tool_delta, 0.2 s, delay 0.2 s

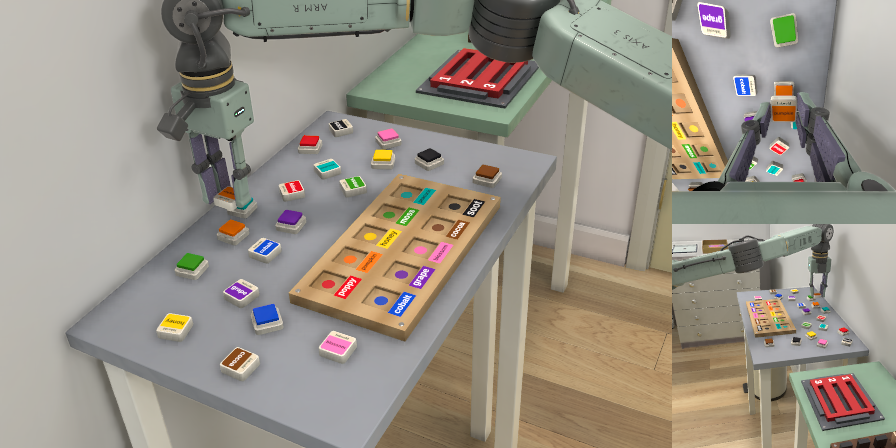R -185 550 880, 0 100 0, -83 0 55, 32. Camera 624, -5 57 82, 100 8 0

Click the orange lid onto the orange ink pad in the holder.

R506500524500500500491
